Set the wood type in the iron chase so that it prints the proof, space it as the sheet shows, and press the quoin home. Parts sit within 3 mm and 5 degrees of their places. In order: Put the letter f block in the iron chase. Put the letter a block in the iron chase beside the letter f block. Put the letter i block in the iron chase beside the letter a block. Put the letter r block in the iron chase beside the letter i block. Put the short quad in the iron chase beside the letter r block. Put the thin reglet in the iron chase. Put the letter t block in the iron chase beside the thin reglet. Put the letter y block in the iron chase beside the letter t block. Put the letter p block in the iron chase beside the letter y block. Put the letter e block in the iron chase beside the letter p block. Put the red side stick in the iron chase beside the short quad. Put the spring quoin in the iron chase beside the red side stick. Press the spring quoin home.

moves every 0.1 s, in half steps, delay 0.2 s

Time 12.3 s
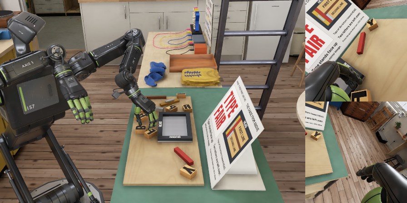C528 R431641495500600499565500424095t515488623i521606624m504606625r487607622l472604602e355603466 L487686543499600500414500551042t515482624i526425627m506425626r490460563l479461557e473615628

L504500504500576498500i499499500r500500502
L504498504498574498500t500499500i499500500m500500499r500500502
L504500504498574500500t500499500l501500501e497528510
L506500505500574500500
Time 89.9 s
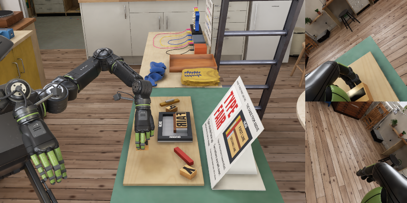C528 R425641421500600500565500424095t515488623i521606624m504606625r487607622l472604602e349603392 L483686508500600501495499600033t515477625i524430625m507429625r490458556l478458551e439627591

hold
hold
hold
hold
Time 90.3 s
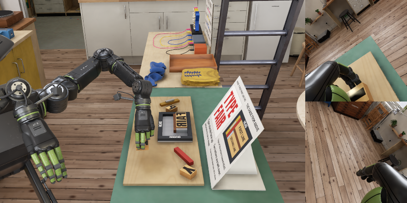C528 R425641422500600499565500424095t515488623i521606624m504606625r487607622l472604602e349603392 L483686509500600500495500600033t515477625i524430625m507429625r490458556l478458551e440627591

hold
L500498502500496500500
L505494515500478500500
L511492531500458500500
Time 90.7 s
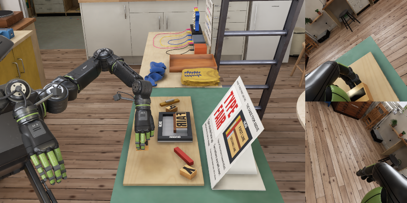C528 R425641421500600499565500424095t515488623i521606624m504606625r487607622l472604602e349603391 L483686508500600500495500600033t515477625i524430625m507429625r490458556l478458551e440627591

L518490546500440500500
L523488554500428500500
L525488559500422500500
L525492557500422500500
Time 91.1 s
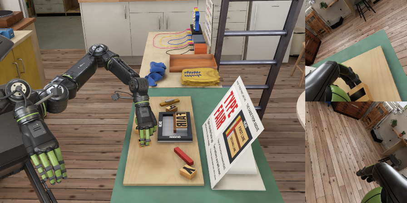C528 R425641421500600499565500424095t515488623i521606624m504606625r487607622l472604602e349603391 L485685514500600500467500594033t515477624i524430625m507429625r490458556l478458551e432621593

L525494555502424500500e472426475
L525494555502424500500e481462488
L525494555500422500500e488492501
L527496557500422500500t503480495m499509498r500499500e498502502
